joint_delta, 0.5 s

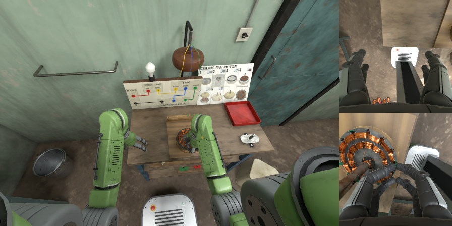R joints -4 -38 65 76 135 130 -55, 390 -167 95, -1 4 -100, -98 -22 0, 0, tips 18 -7 146, 18 8 147, -18 7 146, -18 -7 146. L joints -7 -46 84 77 117 151 -145, 381 159 187, 0 0 -100, 0 -100 0, 126, tips 18 74 147, 18 -74 147, -18 -74 147, -18 74 147. Torso joints 790. Base. Camera 106 -8 828, 59 -6 -80, -11 -99 0

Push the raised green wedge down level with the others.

R518494521497503529470510t500495500i500503500m500505500r500495501
